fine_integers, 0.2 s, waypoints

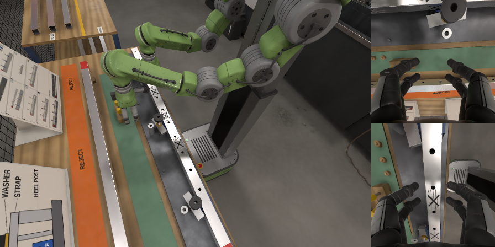R 392 -178 99, 0 -1 -100, -100 0 0, 55, tips 19 -36 146, 18 35 146, -18 35 146, -18 -36 146. L 544 16 137, 1 1 -100, 8 100 1, 55, tips 18 36 147, 18 -35 147, -18 -35 147, -18 35 147. Base. Camera 560 504 752, -29 -48 -83, -91 41 8
39239,-17829,9895,22165,-22221,81,5516,1872,-3572,14615,1842,3544,14644,-1842,3530,14614,-1842,-3571,14596,54426,1598,13692,1189,31251,120,5499,1821,3560,14683,1842,-3539,14687,-1842,-3535,14657,-1842,3549,14679,0,0,0

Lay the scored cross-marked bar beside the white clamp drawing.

39246,-17845,9892,22164,-22216,107,5567,1872,-3595,14617,1842,3577,14648,-1842,3557,14617,-1842,-3602,14600,51400,6785,13827,7041,30632,242,5565,1821,3583,14685,1842,-3588,14688,-1842,-3582,14658,-1842,3598,14681,20,20,4
